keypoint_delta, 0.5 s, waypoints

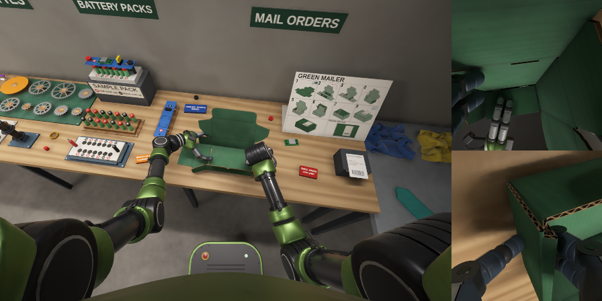R 126 839 412, -24 89 39, -93 -32 17, 6, tips 0 -10 147, 12 11 147, -12 15 145. L -72 841 496, 84 54 -3, 17 -22 96, 87, tips 0 53 145, 12 -50 146, -12 -52 147. Base. Head 0 60. Camera 878, 0 87 50, 100 0 0

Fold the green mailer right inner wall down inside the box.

R501499498493497501505501499t500517493i500483493m500486494 L500501500501498504499500495t500500500i500495500 B500500500
